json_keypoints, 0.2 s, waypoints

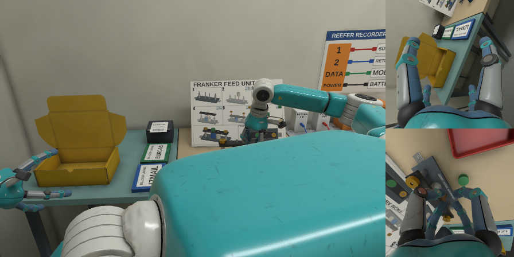R 525 -231 96, 21 1 -98, -4 100 0, 24, tips 0 -20 120, 17 0 119, 0 17 119, -17 0 119. L 372 426 183, 69 -62 -37, -71 -68 -19, 126, tips 0 73 123, 73 0 123, 0 -73 123, -73 0 123. Base. Camera -232 238 532, 88 -27 -40, -31 -95 -3
{"right": {"points": [500.3, -232.1, 213.5, 526.4, -253.1, 96.2, 524.6, -209.5, 96.1], "thumb": [0.0, -19.9, 120.1], "index": [16.9, 0.0, 119.4], "middle": [0.0, 17.2, 119.4], "ring": [-16.7, 0.0, 119.2]}, "left": {"points": [289.6, 500.4, 227.1, 320.6, 376.4, 168.7, 424.4, 475.4, 196.3], "thumb": [0.0, 72.7, 123.1], "index": [72.8, 0.0, 123.1], "middle": [0.0, -72.8, 123.1], "ring": [-72.8, 0.0, 123.1]}, "base": [0.0, 0.0, 0.000]}

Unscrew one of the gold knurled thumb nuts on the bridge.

{"right": {"points": [523.0, -258.9, 223.4, 537.8, -283.2, 104.1, 555.4, -235.5, 107.4], "thumb": [0.0, -24.9, 123.1], "index": [24.9, 0.0, 123.4], "middle": [0.0, 25.2, 123.4], "ring": [-24.7, 0.0, 123.2]}, "left": {"points": [289.8, 500.3, 227.0, 320.8, 376.3, 168.6, 424.5, 475.4, 196.1]}, "base": [-0.1, 0.0, 0.000]}
